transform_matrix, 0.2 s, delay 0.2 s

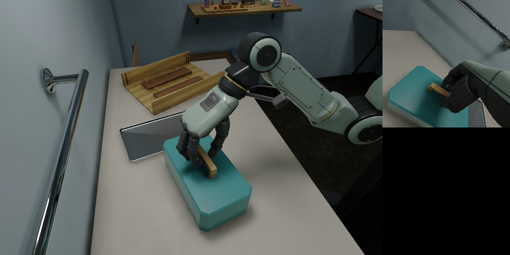R 644 -25 125, 2 2 -100, 96 28 2, 24, tips 19 35 148, 31 77 150, 7 78 149, -13 51 69. Base. Camera 739 336 553, -13 -73 -67, -99 17 0
matrix: -0.280 0.960 0.016 0.644 0.960 0.280 0.024 -0.025 0.019 0.022 -1.000 0.125; gripper: 0.024; thumb: 0.019 0.035 0.148; index: 0.031 0.077 0.150; middle: 0.007 0.078 0.149; ring: -0.013 0.051 0.069
base: 0.000 0.000 0.000

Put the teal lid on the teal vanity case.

matrix: -0.280 0.960 0.015 0.642 0.960 0.280 0.025 -0.024 0.019 0.021 -1.000 0.177; gripper: 0.058; thumb: 0.019 0.017 0.149; index: 0.031 0.095 0.150; middle: 0.008 0.098 0.150; ring: -0.013 0.048 0.079
